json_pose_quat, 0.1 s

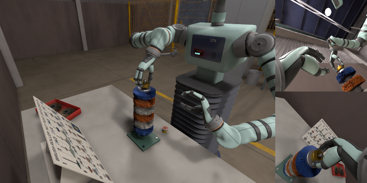R 538 -3 323, 0 0 -100, 100 2 0, 34, tips 13 14 105, 20 61 106, 6 62 105. L 472 156 291, 37 -93 0, 0 0 -100, 29, tips 13 -19 105, 21 -60 105, 6 -60 105. Base. Camera 914 438 585, -54 -70 -46, -79 61 0
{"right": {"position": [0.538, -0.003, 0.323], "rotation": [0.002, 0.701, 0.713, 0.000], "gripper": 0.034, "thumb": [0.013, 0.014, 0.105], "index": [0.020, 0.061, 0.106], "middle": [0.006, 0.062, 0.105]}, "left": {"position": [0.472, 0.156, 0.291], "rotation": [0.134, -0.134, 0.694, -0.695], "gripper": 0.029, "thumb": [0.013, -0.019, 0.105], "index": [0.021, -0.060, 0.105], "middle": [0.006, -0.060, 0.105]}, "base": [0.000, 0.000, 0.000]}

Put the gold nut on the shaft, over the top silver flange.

{"right": {"position": [0.537, -0.004, 0.321], "rotation": [0.001, 0.701, 0.713, -0.001], "gripper": 0.037, "thumb": [0.013, 0.013, 0.105], "index": [0.020, 0.062, 0.106], "middle": [0.006, 0.063, 0.105]}, "left": {"rotation": [0.134, -0.134, 0.694, -0.694], "gripper": 0.028, "thumb": [0.013, -0.018, 0.105]}}
